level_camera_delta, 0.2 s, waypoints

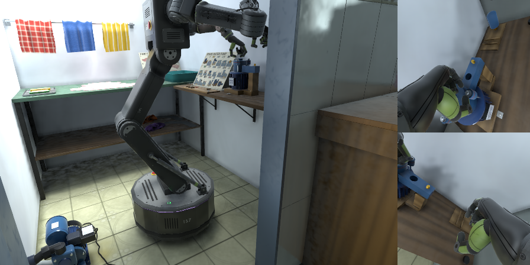R 322 -9 1332, 0 100 0, 87 0 50, 23, tips 17 21 106, 17 73 107, 6 44 74, -10 40 66, -21 39 60. L 245 40 1576, 0 100 1, -98 0 18, 10, tips 18 -29 106, 17 -65 108, 7 -43 74, -9 -40 66, -21 -39 59. Base. Camera 1027, -1 32 95, 100 3 0

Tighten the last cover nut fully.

R500500500500499500501t500500500i500501500m500500500r500500500l500500500 L508491506500480500502t501500500i500500500m500500500r500500499l500500500 B500500500
